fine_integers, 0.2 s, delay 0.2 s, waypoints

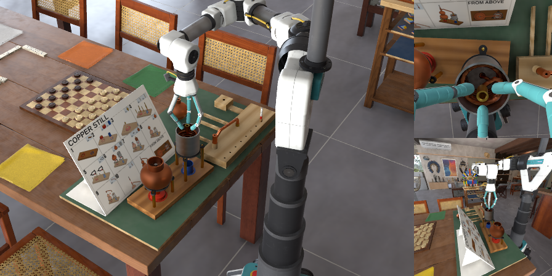R 395 -147 250, -1 -1 -100, -77 -64 2, 28, tips 0 -20 199, 18 10 199, -18 10 199. Base. Camera -121 1396 1496, 22 -75 -63, -96 -28 0
39508,-14654,25012,28347,-13207,-84,2793,0,-2025,19920,1784,1008,19929,-1776,995,19944,0,0,0

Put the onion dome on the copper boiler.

42163,-20680,28350,28446,-13249,-36,5336,0,-3505,19921,3050,1751,19930,-3045,1738,19945,1,47,1
